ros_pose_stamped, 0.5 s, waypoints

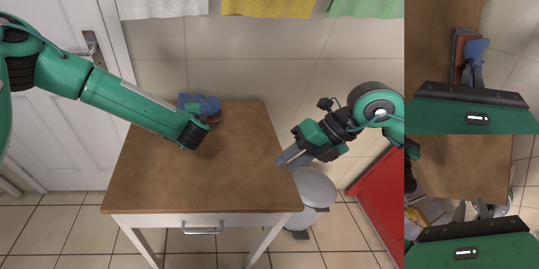R 428 -207 908, -1 51 -86, 1 -86 -51, 30. L 683 30 860, 90 2 -43, 43 1 90, 6. Base. Head 0 45. Camera 136 -2 1303, 70 0 -71, 0 -100 0
right_pose: {position: {x: 0.4282, y: -0.2067, z: 0.9078}, orientation: {x: -0.965, y: -0.005, z: 0.003, w: 0.263}}
right_gripper: {position: 0.0303}
left_pose: {position: {x: 0.6833, y: 0.0298, z: 0.8605}, orientation: {x: 0.591, y: 0.604, z: 0.383, w: 0.373}}
left_gripper: {position: 0.0064}
base: {forward: 0.0000, left: 0.0000, turn_left: 0.000}
head: {pan: 0.001, tilt: 0.785}

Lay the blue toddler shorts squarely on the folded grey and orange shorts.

right_pose: {position: {x: 0.4282, y: -0.2067, z: 0.9079}, orientation: {x: -0.965, y: -0.005, z: 0.003, w: 0.263}}
left_pose: {position: {x: 0.6785, y: 0.0306, z: 0.8537}, orientation: {x: 0.594, y: 0.603, z: 0.381, w: 0.373}}
left_gripper: {position: 0.0056}
